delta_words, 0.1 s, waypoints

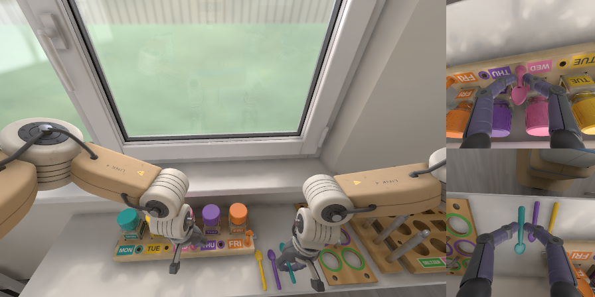R 196 595 202, 0 100 1, -100 0 -6, 5, tips 0 -11 146, 0 12 146. L -97 574 261, 4 97 23, -100 2 9, 10, tips 0 12 146, 0 -15 146. Base. Camera 652, 0 61 79, 100 0 0

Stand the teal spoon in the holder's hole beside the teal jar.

R left 23 up 47 away 4 tipaway 0 close 5t500506498i500491497 L right 7 up 26 near 11 tipnear 6 ccw 4 tipright 6 open 33t500519500i500484500 B500500500
